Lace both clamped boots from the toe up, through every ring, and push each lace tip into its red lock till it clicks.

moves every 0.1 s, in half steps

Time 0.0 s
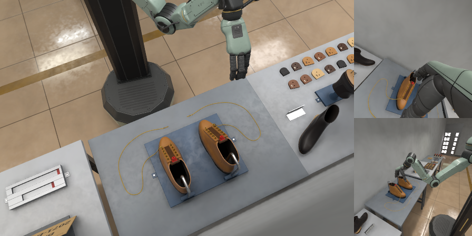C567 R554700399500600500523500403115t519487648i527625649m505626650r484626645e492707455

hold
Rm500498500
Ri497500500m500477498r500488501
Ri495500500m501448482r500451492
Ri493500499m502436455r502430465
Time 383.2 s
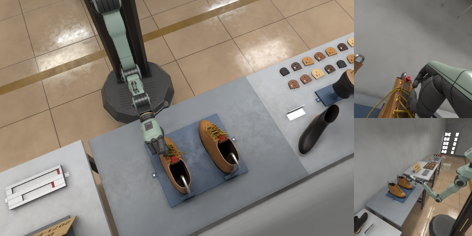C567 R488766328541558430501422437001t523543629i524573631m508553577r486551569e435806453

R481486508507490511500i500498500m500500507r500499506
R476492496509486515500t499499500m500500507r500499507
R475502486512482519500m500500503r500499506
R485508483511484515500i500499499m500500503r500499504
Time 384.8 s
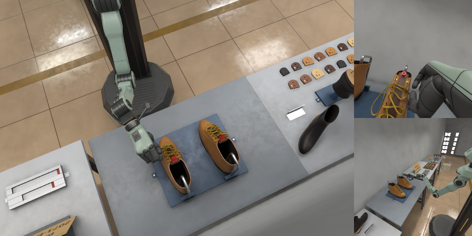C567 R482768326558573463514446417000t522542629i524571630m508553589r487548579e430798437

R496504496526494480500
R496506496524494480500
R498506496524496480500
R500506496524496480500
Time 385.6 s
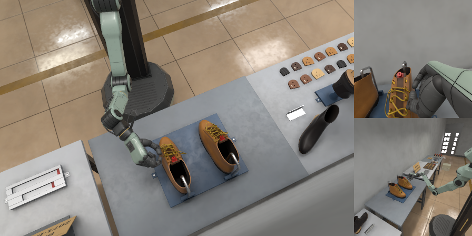C567 R482770326578562489509472404000t522542629i524571630m508553589r487548579e426794431

hold
R500500500500500500500
R500502500
R504504500
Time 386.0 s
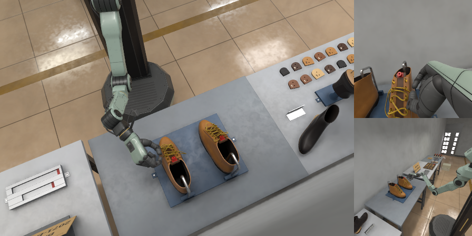C567 R482770326578562490509473404000t522542629i524571630m508553589r487548579e426794431

R510508499502498500500
R512510499
R508506497
R504504500
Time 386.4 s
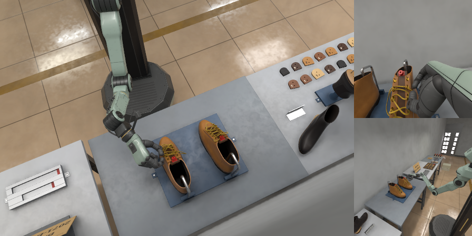C567 R484772326578562491510473404000t522542629i524571630m508553589r487548579e427794431

hold
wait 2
Rt500503500i500497500
Rt500505500i500495500
hold
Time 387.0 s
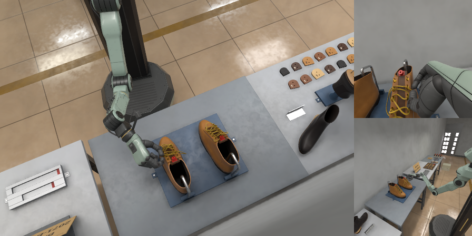C567 R484772326578562491510473404000t522545629i524569631m508553589r487548579e427794431

Rt500504500i501495500
Rt500504500i501494499
Ri501495499
Rt500501499
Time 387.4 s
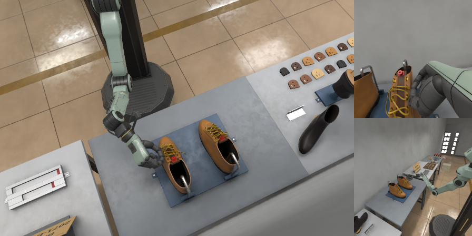C567 R484772325578562491510473404000t522549629i525566632m508553589r487548579e427794431

Rt501503498i501494497m500500497r500501497
R500502500t501506497i501492496m500500496r500500496
R496506496
R487508493t501505497i501493496m500500496r500500497
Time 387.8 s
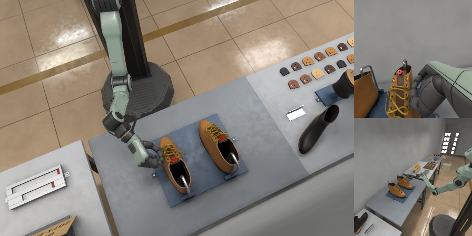C567 R483772325578562491510473404000t522549629i525565631m508553585r487548576e426794431

R479504492t501503498i501495497m500500496r500500497
R475494494i501496498m500500496r500500497
R474484500m500500496r500501497
R474472504498500500500
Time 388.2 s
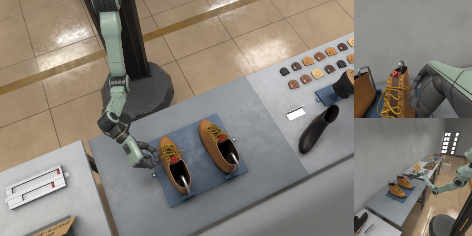C567 R479771324578562491510473404000t522548629i525565631m508553581r487549572e424793430

R474458506
R478446504494500503500
R482434500487500507500
R485426493479498512500
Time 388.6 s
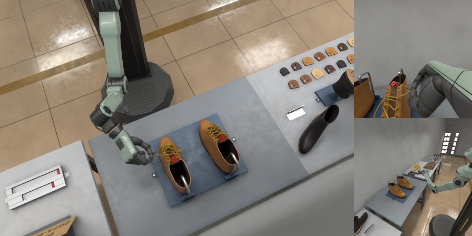C567 R473758324576564486511466407000t522548629i525565631m508553579r487550571e422790426

R487416489473496514500
R489414489471498516500
R491412489469498517500
R491412489469498515500
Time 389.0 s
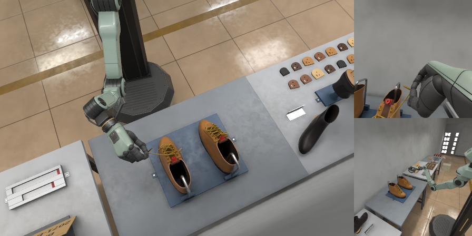C567 R470739321568568472518448417000t522548629i525565631m508553579r487550571e422783418

R489412487469498515500
R489416487471498515500r500501500
R491424489473498514500
R493436491477498512500r500501499
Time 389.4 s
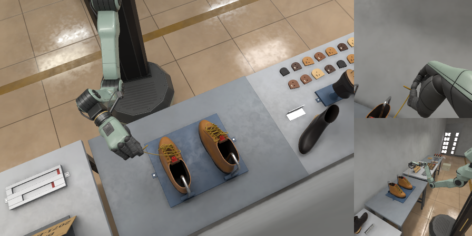C567 R468723318561568460525435428000t522548629i525565631m508553579r487550571e421774411

R495448492481498508500t501504498i501495497m500501499
R496466494486500505500t500503499i500496498
R498486498
Rm500499501
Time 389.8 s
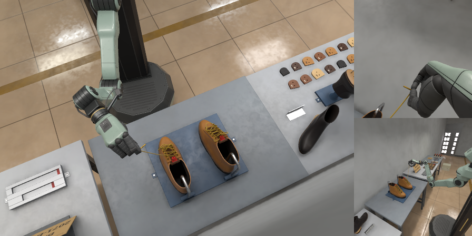C567 R467715317558566453529429435000t522548629i525565631m508554578r487551570e421770408

hold
hold
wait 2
R496490498
R494480497
